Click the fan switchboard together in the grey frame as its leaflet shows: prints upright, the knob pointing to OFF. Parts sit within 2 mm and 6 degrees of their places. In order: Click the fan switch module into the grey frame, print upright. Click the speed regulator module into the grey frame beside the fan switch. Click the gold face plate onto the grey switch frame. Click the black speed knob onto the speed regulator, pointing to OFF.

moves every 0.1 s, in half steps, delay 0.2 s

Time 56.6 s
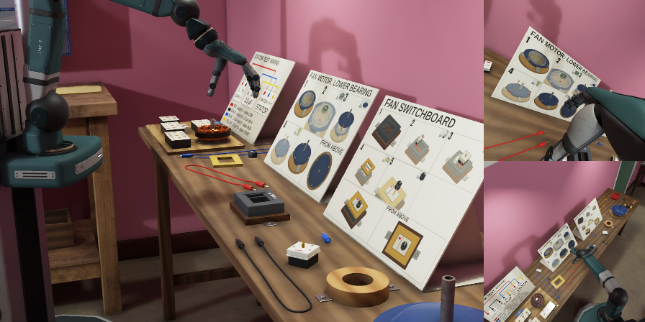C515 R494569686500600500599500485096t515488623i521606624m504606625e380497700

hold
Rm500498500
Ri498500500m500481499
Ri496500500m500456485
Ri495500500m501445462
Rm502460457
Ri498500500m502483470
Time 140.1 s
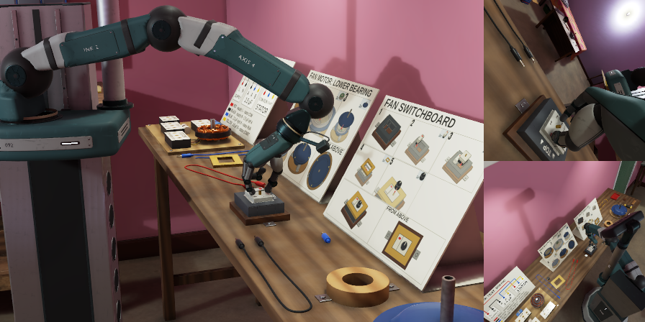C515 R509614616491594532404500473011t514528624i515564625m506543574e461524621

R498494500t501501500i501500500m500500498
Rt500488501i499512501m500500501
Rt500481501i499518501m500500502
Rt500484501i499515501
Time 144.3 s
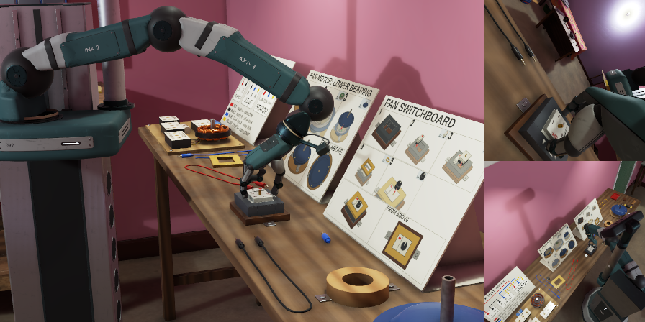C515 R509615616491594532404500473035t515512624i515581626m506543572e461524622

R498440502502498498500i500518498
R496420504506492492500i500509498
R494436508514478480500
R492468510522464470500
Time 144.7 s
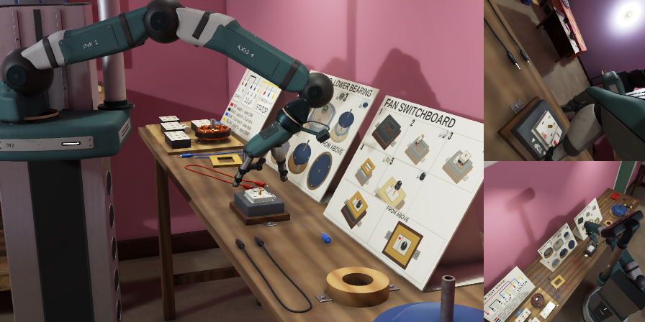C515 R509606616492594533404502471070t515489623i515605624m506543574e460520622

R494490510524456466500
R494498510522454464500
R494500512518454464500
R494498512516452466500
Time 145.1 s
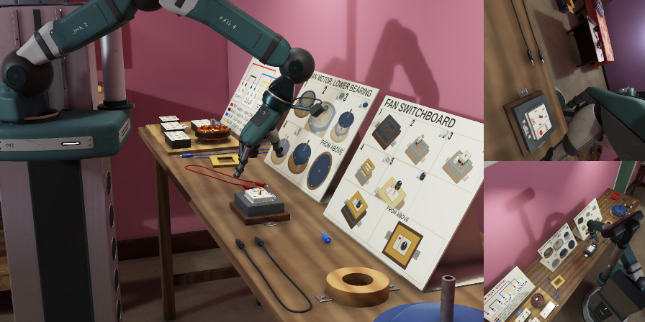C515 R508599619502588547419529449071t515488623i515603625m506543574e452503623

R494500514512450466500
R494500514510450466500
R494498514506448466500
R496498514504448468500
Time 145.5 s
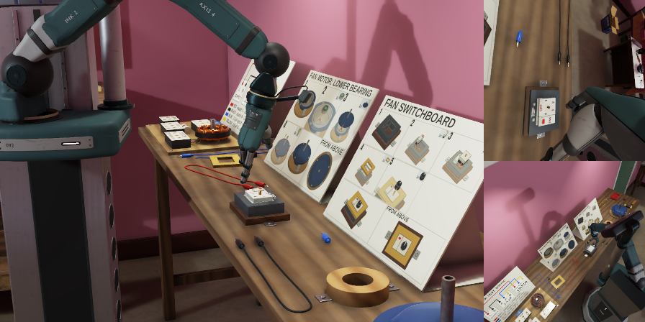C515 R507599621505582557447550431071t515488623i515603625m506543574e444491624

R496500514500448468500
R496500514498448468500
R496498514494446468500
R496498514492446470500
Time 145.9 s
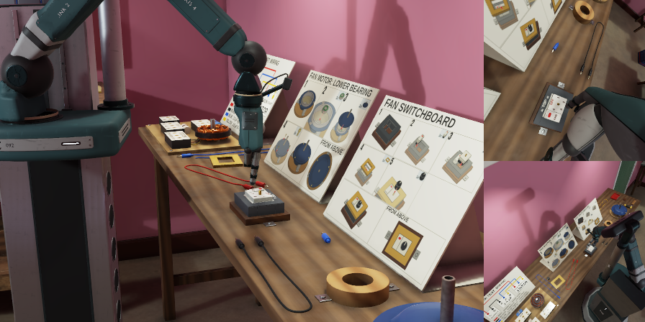C515 R506599625500580560497560420071t515488623i515603625m506543574e436484625

R494498514490448470500
R494498516486450470500
R494498516484448470500
R494498516482448472500
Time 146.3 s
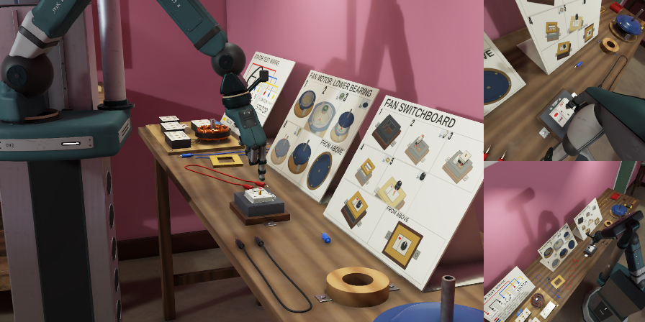C515 R505599628496584554542550424071t515488623i515603625m506543574e431479627

R494498516480450472500
R492500518478452472500
R492498518476454472500
R494498516476458474500
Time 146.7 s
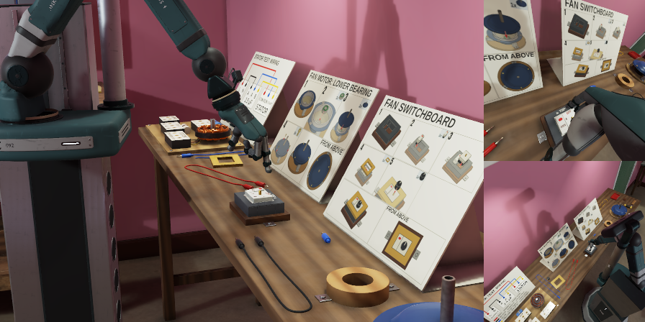C515 R504599630496591541573531439071t515488623i515603625m506543574e426476629

R494498514478466478500
R494500512482474484500
R496500508490484490500
hold
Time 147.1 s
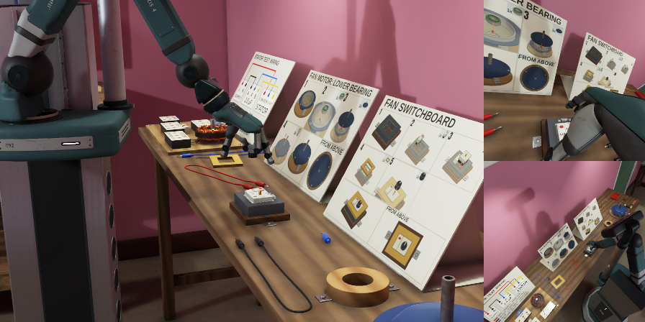C515 R503599633505597522593504465071t515488623i515603625m506543574e423474630

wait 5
R500500500
hold
hold
hold
B497500503
B488500513
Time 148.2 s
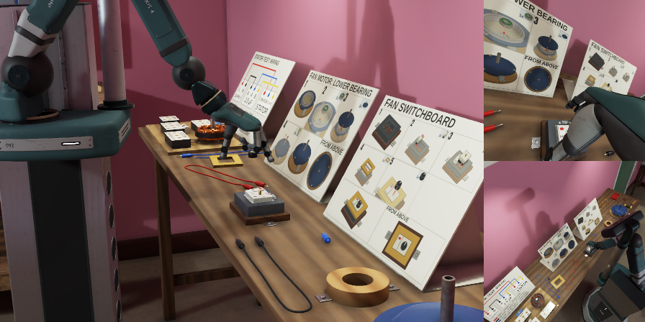C515 R502599633507598520595500469071t515488623i515603625m506543574e423474631

B475499529
R500500506 B461498544
R500500506 B450498554
B443497561
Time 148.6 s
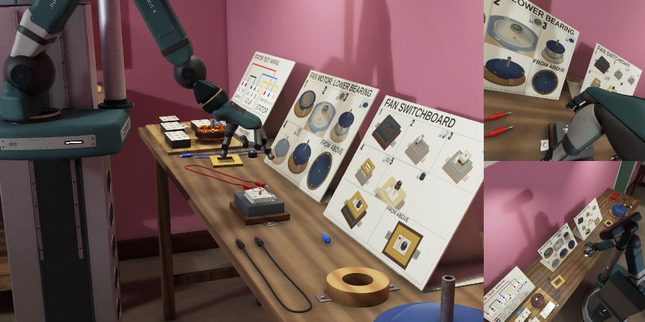C515 R503599643506598520596500473071t515488623i515603625m506543574e424474638

B440496567
B441496565
B445497558
B453498550
